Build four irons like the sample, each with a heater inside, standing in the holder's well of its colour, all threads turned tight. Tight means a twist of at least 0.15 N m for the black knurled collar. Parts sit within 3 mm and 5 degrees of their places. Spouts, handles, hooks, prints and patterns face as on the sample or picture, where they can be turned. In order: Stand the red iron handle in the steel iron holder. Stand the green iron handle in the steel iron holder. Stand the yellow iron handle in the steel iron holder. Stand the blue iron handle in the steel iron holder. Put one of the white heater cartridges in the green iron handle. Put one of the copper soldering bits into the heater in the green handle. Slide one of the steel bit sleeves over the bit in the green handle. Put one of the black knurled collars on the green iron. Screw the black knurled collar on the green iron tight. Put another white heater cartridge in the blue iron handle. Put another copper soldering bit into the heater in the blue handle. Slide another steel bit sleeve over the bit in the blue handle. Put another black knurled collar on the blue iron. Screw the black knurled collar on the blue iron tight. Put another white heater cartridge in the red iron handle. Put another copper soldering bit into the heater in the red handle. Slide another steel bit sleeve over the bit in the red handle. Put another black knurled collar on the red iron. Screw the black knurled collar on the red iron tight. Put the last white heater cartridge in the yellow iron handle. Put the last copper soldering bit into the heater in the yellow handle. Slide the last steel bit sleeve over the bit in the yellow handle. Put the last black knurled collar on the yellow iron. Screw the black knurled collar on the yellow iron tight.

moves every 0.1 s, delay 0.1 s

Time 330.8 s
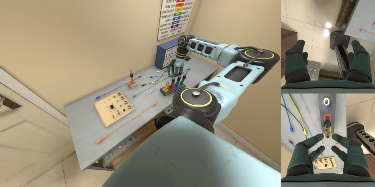C549 R556606382490599496537500407021t519481631i519518631m481518630r481481631e592545314 L393573227500600500562500579112t519566631i519434631m481434631r481566631e404531152 E448550

R447496472499516503500
R443501470499517503500
R441505469499518503500
R441508469499518503500e494504510
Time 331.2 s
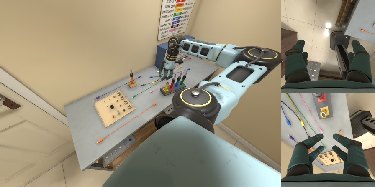C549 R536606372487599498517500401023t519481631i519519631m481519631r481481631e592544314 L393573227500600500562500579112t519566631i519434631m481434631r481566631e404531153 E448550

R441511469499518504500
R441513470500518504500
R441514470500518504500
R442515469500519504500
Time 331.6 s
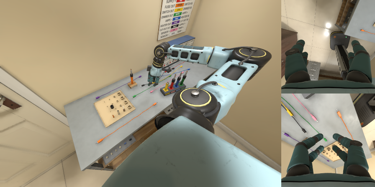C549 R515610361484599502494501400023t519481631i519519631m481519631r481480631e588546320 L393573227500600500562500579112t519566631i519434631m481434631r481566631e404531152 E448550

R442517469500519504500
R443519469500519504500
R443520470500518503500
R444521470500518503500
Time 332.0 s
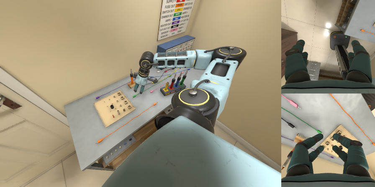C549 R494617351481598506470500404023t519481631i519519631m481519631r481480631e578550330 L393573227500600500562500579112t519566631i519434631m481434631r481566631e404531152 E448550

R446523471501518503500
R451525472501517503500
R456526475501516503500
R464527480501513503500e461520514
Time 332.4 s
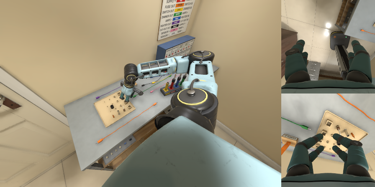C549 R476626341481597511451500413023t519481631i519519631m481519631r481480631e562559339 L394573227500600500562500579112t519566631i519434631m481434631r481566631e405531152 E448550

R473528484501510502500
R485531491
R494533495
R499531498
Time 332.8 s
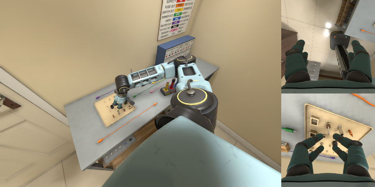C549 R469637337480597513443500418023t519481631i519519631m481519631r481480631e553565342 L394573227500600500562500579112t519566631i519434631m481434631r481566631e405531152 E448550

R501526499
R502519499
R501512500
R501506500
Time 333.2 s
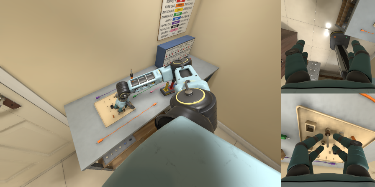C549 R469645337480597514443500418023t519481631i519519631m481519631r481480631e551568341 L394573227500600500562500579112t519566631i519434631m481434631r481566631e405531152 E448550

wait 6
R501500500
hold
hold
hold
hold
hold
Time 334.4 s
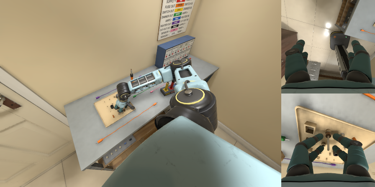C549 R469646338480597514443500418023t519481631i519519631m481519631r481480631e551568341 L394573227501600500562500579112t519566631i519434631m481434631r481566631e405531152 E448550

R500501499t500505500i500495500m500495500r500505500
R500503499
Rt500505500r500505500
Rt500505500i500495500m500495500r500505500
Rt500505500i500495500m500495500r500505500
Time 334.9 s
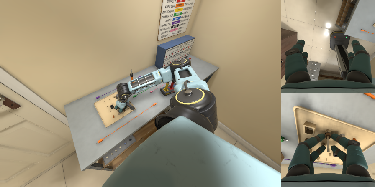C549 R468647337480597514443500418012t519486631i519515631m481514631r481486631e551569341 L394573227501600500562500579112t519566631i519434631m481434631r481566631e405531152 E448550

Rt500501500i500499500m500498500r500502500
R501496500t500510495i500484493m500486493r500514493
R501491500t500519489i500471483m500474484r500527484
R501483500t500522487i500467478m500471480r500529480
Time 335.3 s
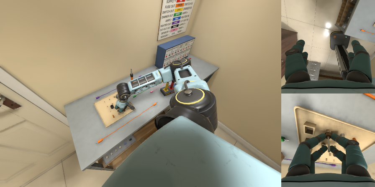C549 R469646338480597514443500418008t519489630i519513631m481506628r481495628e551568341 L394573227501600500562500579112t519566631i519434631m481434631r481566631e405531152 E448550

R503475500i500467478m500476483r500525483
R510469504500499500500t500524487i500463474m500472480r500528480
R520467510500498500500t500525486i500461472m500470478r500530478
R532468517500496500500
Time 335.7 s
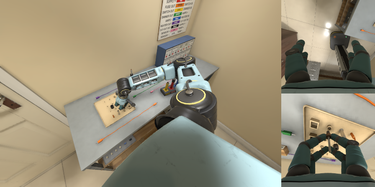C549 R472635339480597514444500417007t519490630i519512631m481505627r481495628e557564341 L394573227501600500562500579112t519566631i519434631m481434631r481566631e405531152 E448550

R542470522500495500500t500525485r500530477
R549473526500494500500
R553476528500494500500
R555479529500494499500
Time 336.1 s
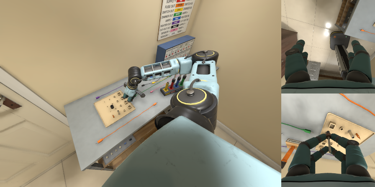C549 R488625348478597512450500413007t519490630i519512631m481505627r481495627e573553333 L394573227501600500562500579112t519566631i519434631m481434631r481566631e404531152 E448550

R556481529500494499500e538479468
R556483530500494500500
R556485530500494500500
R557487530500494500500
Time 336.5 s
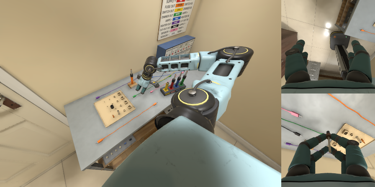C549 R508619359477597510457499410007t519490630i519512631m481505627r481495627e587546321 L393573227501600500562500579112t519566631i519434631m481434631r481566631e404531152 E448550

R557488530500494499500
R557489530500494499500e514496479
R556490530500494499500
R553492528500494499500
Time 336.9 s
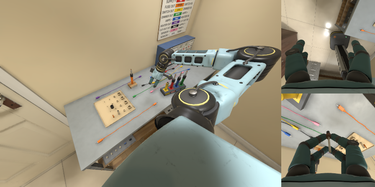C549 R528615371477597508464499407006t519490630i519512631m481505627r481495627e593543313 L393573227501600500562500579112t519566631i519434631m481434631r481566631e404531153 E448550

R549494525501495499500t500525486i500461471
R543497522501496499500
R537499519501496499500
R529502515500497500500
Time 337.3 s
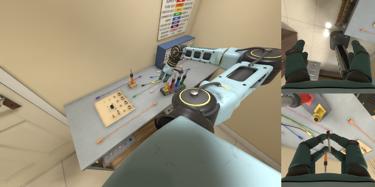C549 R545614379477597507469500405006t519490630i519512631m481505627r481495627e594543310 L393573227500600500562500579112t519566631i519434631m481434631r481566631e404531152 E448550

R522505511500498500500
R514507506
R507506502
R502504499
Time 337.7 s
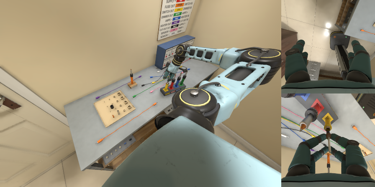C549 R551616383476597506471499404006t519490630i519512631m481505627r481495628e593543311 L393573227500600500562500579112t519566631i519434631m481434631r481566631e404531152 E448550

R500501499501500499500
hold
hold
hold
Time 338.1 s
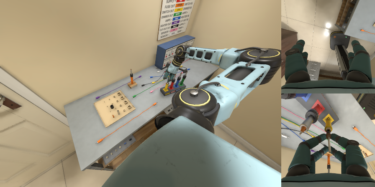C549 R551617383477597507471500404006t519490630i519512631m481505627r481495627e593543311 L393573227500600500562500579112t519566631i519434631m481434631r481566631e404531152 E448550

hold
hold
R500499498
hold
R500499498t500524486i500460470
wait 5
R501501499497500502500
R501502500495500504500e498508505
R501502501495500504500
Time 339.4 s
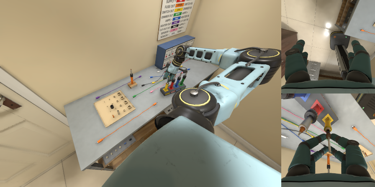C549 R551617383475597504471497404006t519490630i519512631m481505627r481495627e593544312 L393573227500600500562500579112t519566631i519434631m481434631r481566631e404531153 E448550

R500502500
R500503499
R500503498
R500503498
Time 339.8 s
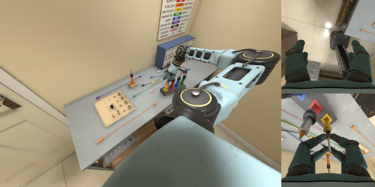C549 R551618383473596501471494404006t519490630i519512631m481505627r481495628e592545313 L393573227500600500562500579112t519566631i519434631m481434631r481566631e404531152 E448550

R500503499
R501504499
R501506499
R501507499
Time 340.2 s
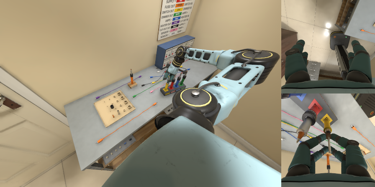C549 R551619383473596502471494404006t519490630i519512630m481505627r481495628e592546314 L393573227501600500562500579112t519566631i519434631m481434631r481566631e404531153 E448550

R500507499
R500507499
R500508499
R501508499
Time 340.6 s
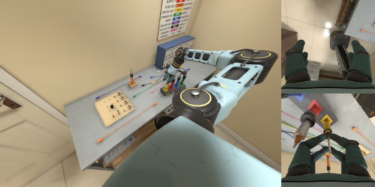C549 R551621383474596502471494404006t519490630i519512630m481505627r481495627e592546314 L393573227501600500562500579112t519566631i519434631m481434631r481566631e404531153 E448550

R501507499
R501506499t500524487i500460469
R501505499500500500500
hold
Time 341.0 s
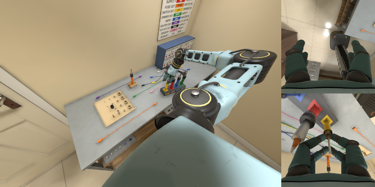C549 R551622383474597502471494404006t519490630i519512630m481505627r481495627e592546315 L393573227501600500562500579112t519566631i519434631m481434631r481566631e404531153 E448550

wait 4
R501502499t500512495i500477488m500483491r500517491
R501499499t500501500i500501500m500499500r500499500
Rt500498500i500502500m500502500r500498500
R500499499t500496500i500504500m500504500r500496500
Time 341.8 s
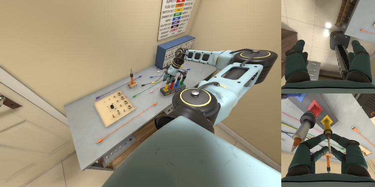C549 R551621383474597502471494404010t518488630i519515631m481506628r481493628e592545314 L393573227501600500562500579112t519566631i519434631m481434631r481566631e404531153 E448550

hold
hold
Rt500498500m500505501r500495501
Rt500498501i500501500m500507502r500493502
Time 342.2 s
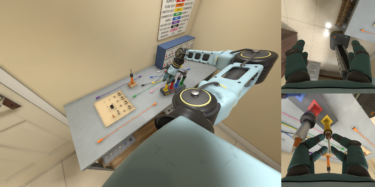C549 R551621383474596502471494404016t518485630i519517631m481510628r481490628e592545314 L393573227500600500562500579112t519566631i519434631m481434631r481566631e404531152 E448550

R500495499t500498501m500507502r500493502
R500490499m500504502r500496502
R501480499t500503499i500495499m500497500r500504500
R501472499t501500500i500501500m500502501r500498501
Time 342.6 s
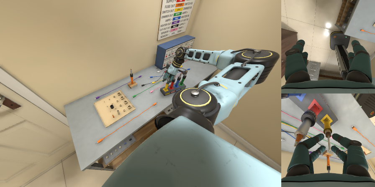C549 R551618383474596502471494404017t518483631i519517630m481515630r481485630e592545313 L393573227500600500562500579112t519566631i519434631m481434631r481566631e404531152 E448550

R500466499t500500501i500500501m500501501r500498501
R498465498t500499501i500501501r500497501
R491470493e503500495
R481477487500500499500
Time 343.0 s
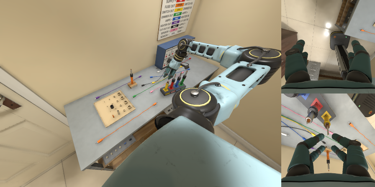C549 R550606382474596502471494404017t519483631i519517631m481516631r481484631e593543311 L393573227500600500562500579112t519566631i519434631m481434631r481566631e404531152 E448550

R468485480
R458492474500500498500
R450499469500500498500
R446503467500500498500
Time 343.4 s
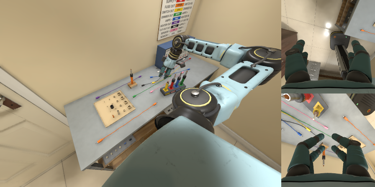C549 R536603374477597502471495405017t519483631i519517631m481517631r481483631e593542311 L393573227500600500562500579112t519566631i519434631m481434631r481566631e404531153 E448550

R445507466500499498500e491503515
R445510466500499498500e489507519
R445512466500500498500
R445513467
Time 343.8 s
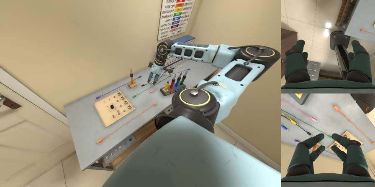C549 R516607362480598503471497404017t519483631i519517631m481517631r481483631e589544317 L393573227500600500562500579112t519566631i519434631m481434631r481566631e404531152 E448550

R446515467499500498500
R446516467
R446517467500500498500
R446518467500500498500
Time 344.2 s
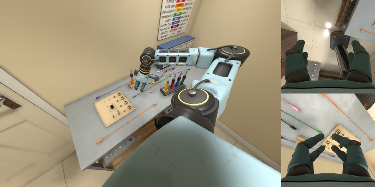C549 R496613351483599502471497404017t519483631i519517631m481517631r481483631e579549329 L393573227500600500562500579112t519566631i519434631m481434631r481566631e404531152 E448550

R447519466500500498500
R448520467500500498500
R448522468
R449523469501500498500
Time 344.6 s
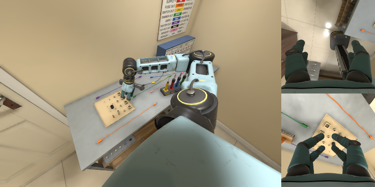C549 R477620339486599502471498404017t519483631i519517631m481517631r481483631e560559340 L394573227500600500562500579112t519566631i519434631m481434631r481566631e405531152 E448550

R450526469e440527512
R452528470501500498500e441524507
R456529473500500498500
R462530476
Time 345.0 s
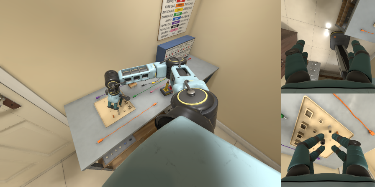C549 R459630328490599503471500404017t519483631i519517631m481517631r481483631e539569343 L394573227500600500562500579112t519566631i519434631m481434631r481566631e405531152 E448550

R473531482500500499500
R483531489
R493529495
R498525498
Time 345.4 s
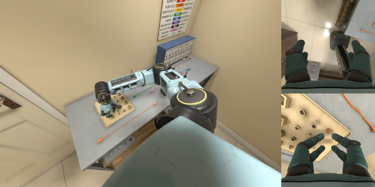C549 R451641323491600502470500404017t519483631i519517631m481517631r481483631e529575341 L394573227500600500562500579112t519566631i519434631m481434631r481566631e405531152 E448550

R501518500
R502512500
R501506501
R501502500
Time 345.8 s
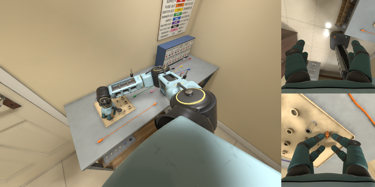C549 R451647323491600503471500404017t519483631i519517631m481517631r481483631e529577340 L394573227501600500562500579112t519566631i519434631m481434631r481566631e405531152 E448550

hold
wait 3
R502500501
hold
hold
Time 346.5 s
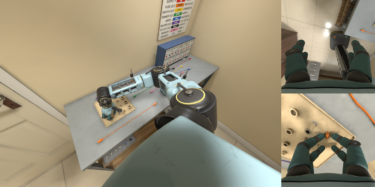C549 R451647323491600503471500404017t519483631i519517631m481517631r481483631e529577340 L394573227501600500562500579112t519566631i519434631m481434631r481566631e405531152 E448550

hold
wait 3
R500501500t500506500i500495500m500494500r500505500
R500502500
Rt500506500i500495500m500494500r500505500
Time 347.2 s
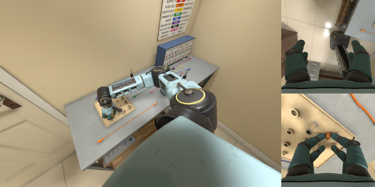C549 R451647324491600503470500404010t519487631i519514631m481513631r481486631e529577340 L394573227501600500562500579112t519566631i519434631m481434631r481566631e405531152 E448550

Rt500502499i500497499m500497499r500503499
Rt500505498i500492497m500493497r500508497
R501499500t500508496i500488495m500488495r500512495
R501496500t500509497i500487495m500488495r500512495
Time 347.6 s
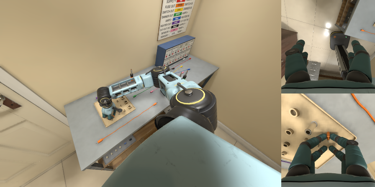C549 R451647324491600503471500404004t519490631i519511631m481506629r481493629e529577340 L394573227501600500562500579112t519566631i519434631m481434631r481566631e405531152 E448550

R500491500t500508497
R501482500
R503475501
R510470505
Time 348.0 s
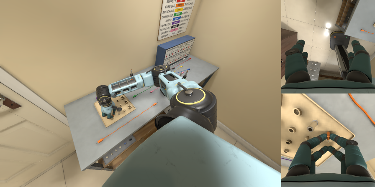C549 R451642324490600503470500404003t519491631i519510631m481505629r481494629e530575341 L394573227501600500562500579112t519566631i519434631m481434631r481566631e405531152 E448550

R520468511
R532467518
R541468523
R548470527
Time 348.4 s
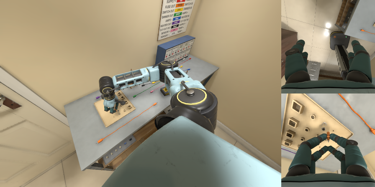C549 R460630329490599503470500404003t519491631i519510631m481505629r481494629e541569343 L394573227501600500562500579112t519566631i519434631m481434631r481566631e405531152 E448550

R551473529500499500500
R553475531
R554477531
R555478531
